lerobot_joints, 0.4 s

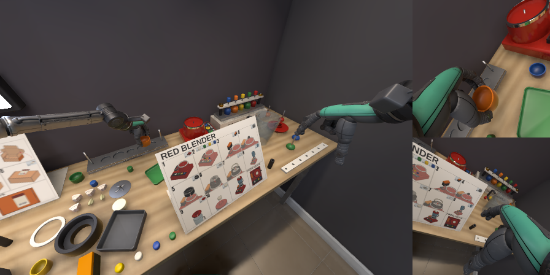R joints 18 62 16 134 74 -98 21, 381 -293 330, -1 0 -100, 97 26 0, 96, tips 15 -12 123, 23 106 124, 6 106 125, -10 40 66, -21 39 60. L joints 105 54 -120 87 70 -41 48, 607 295 154, 1 0 -100, -100 -1 -1, 47, tips 14 -15 125, 24 -78 126, 6 -78 125, -10 -43 55, -22 -42 51. Torso joints 323. Base. Head 0 36. Camera 111 -1 571, 78 0 -63, 0 -100 0
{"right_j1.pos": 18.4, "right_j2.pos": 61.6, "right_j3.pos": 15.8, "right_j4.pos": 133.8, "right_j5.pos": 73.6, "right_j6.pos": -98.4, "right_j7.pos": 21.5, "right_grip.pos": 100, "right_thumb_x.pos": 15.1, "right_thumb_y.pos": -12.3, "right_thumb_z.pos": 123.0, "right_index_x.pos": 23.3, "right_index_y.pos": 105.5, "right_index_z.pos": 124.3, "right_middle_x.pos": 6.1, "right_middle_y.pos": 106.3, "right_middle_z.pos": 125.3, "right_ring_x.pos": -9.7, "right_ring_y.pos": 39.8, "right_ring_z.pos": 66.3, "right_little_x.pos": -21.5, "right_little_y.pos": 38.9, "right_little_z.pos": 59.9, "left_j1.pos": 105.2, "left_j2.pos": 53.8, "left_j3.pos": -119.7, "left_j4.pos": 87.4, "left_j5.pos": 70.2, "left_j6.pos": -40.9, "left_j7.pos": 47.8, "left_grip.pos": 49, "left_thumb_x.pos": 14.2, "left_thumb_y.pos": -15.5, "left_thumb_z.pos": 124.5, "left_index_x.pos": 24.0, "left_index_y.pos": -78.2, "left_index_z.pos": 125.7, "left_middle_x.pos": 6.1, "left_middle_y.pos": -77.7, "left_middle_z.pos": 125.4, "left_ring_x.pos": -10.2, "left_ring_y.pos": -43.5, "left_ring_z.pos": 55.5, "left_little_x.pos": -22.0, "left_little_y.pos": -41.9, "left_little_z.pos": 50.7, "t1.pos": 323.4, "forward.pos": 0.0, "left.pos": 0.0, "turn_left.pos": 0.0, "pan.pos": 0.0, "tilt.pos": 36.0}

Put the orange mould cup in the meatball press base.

{"right_j1.pos": 18.5, "right_j2.pos": 61.6, "right_j3.pos": 15.7, "right_j4.pos": 133.8, "right_j5.pos": 73.6, "right_j6.pos": -98.4, "right_j7.pos": 21.6, "right_grip.pos": 100, "right_thumb_x.pos": 14.9, "right_thumb_y.pos": -12.0, "right_thumb_z.pos": 123.1, "right_index_x.pos": 23.1, "right_index_y.pos": 105.6, "right_index_z.pos": 124.3, "right_middle_x.pos": 5.9, "right_middle_y.pos": 106.3, "right_middle_z.pos": 125.3, "right_ring_x.pos": -9.8, "right_ring_y.pos": 39.8, "right_ring_z.pos": 66.1, "right_little_x.pos": -21.3, "right_little_y.pos": 38.9, "right_little_z.pos": 59.9, "left_j1.pos": 104.4, "left_j2.pos": 54.3, "left_j3.pos": -119.8, "left_j4.pos": 86.2, "left_j5.pos": 69.2, "left_j6.pos": -40.8, "left_j7.pos": 49.4, "left_grip.pos": 34, "left_thumb_x.pos": 15.2, "left_thumb_y.pos": -27.4, "left_thumb_z.pos": 122.9, "left_index_x.pos": 22.7, "left_index_y.pos": -72.9, "left_index_z.pos": 125.1, "left_middle_x.pos": 6.2, "left_middle_y.pos": -71.1, "left_middle_z.pos": 124.0, "left_ring_x.pos": -10.3, "left_ring_y.pos": -43.7, "left_ring_z.pos": 55.3, "left_little_x.pos": -21.3, "left_little_y.pos": -41.1, "left_little_z.pos": 51.3, "t1.pos": 323.5, "forward.pos": -0.1, "left.pos": 0.1, "turn_left.pos": 0.0, "pan.pos": -0.2, "tilt.pos": 35.9}
